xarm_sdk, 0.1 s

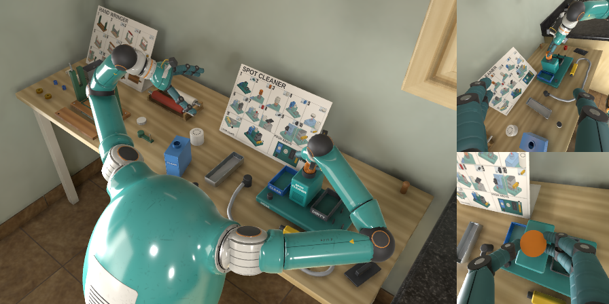R 534 -163 202, 49 28 -83, 33 -94 -12, 31, tips 0 -25 145, 12 24 146, -12 24 146. L 348 180 443, 60 -56 -57, -79 -53 -32, 126, tips 0 75 145, 12 -74 147, -12 -74 147. Base. Camera -437 -585 1219, 56 45 -69, 63 -78 0
right.set_servo_cartesian([534.0, -162.9, 202.3, -171.7, -33.5, 14.7])
right.set_gripper_position(211)
right.move_thumb(0.0, -24.7, 145.0)
right.move_index(11.5, 23.7, 146.3)
right.move_middle(-11.5, 23.5, 146.2)
left.set_servo_cartesian([348.1, 179.9, 442.6, -150.8, -49.7, -79.4])
left.set_gripper_position(850)
left.move_thumb(0.0, 75.2, 145.4)
left.move_index(11.5, -74.1, 146.5)
left.move_middle(-11.5, -74.1, 146.5)
base.move(0.0, 0.0, 0.0)

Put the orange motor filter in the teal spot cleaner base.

right.set_servo_cartesian([533.7, -161.1, 197.3, -174.9, -33.6, 16.5])
right.set_gripper_position(112)
right.move_thumb(0.0, -4.2, 137.7)
right.move_index(11.5, 8.5, 141.8)
right.move_middle(-11.5, 6.0, 140.7)
left.set_servo_cartesian([348.7, 179.5, 442.4, -150.8, -49.6, -79.4])
